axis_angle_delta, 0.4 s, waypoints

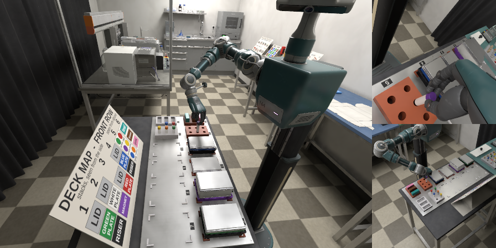R 266 -269 99, -1 2 -100, -25 97 2, 9, tips 15 34 124, 24 57 125, 6 59 125, -10 43 56, -22 42 51. Base. Camera 595 481 613, -27 -79 -55, -96 29 5

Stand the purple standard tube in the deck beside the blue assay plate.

position: 0.0 0.0 -2.2; rotation: 0.85 0.52 0.08 0.7; gripper: 0.0; thumb: 0.1 0.9 -0.2; index: -0.1 -0.3 -0.2; middle: 0.0 -0.4 -0.2; ring: 0.0 0.0 0.0; little: 0.1 -0.1 0.1
